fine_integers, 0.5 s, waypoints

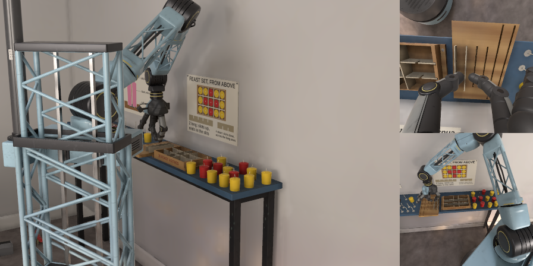R 721 24 74, -1 -1 -100, 65 76 -2, 8, tips 0 -17 176, 30 125 157, 0 15 178, -30 125 157. Camera -1497 -779 609, 94 26 -22, 26 -97 0
72051,2422,7431,-10866,-29467,252,835,0,-1689,17572,3034,12498,15666,0,1476,17798,-3034,12473,15681

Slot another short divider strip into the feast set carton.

72021,2293,5703,-10844,-29476,104,800,0,-1642,17569,3034,12549,15593,0,1484,17793,-3034,12496,15660
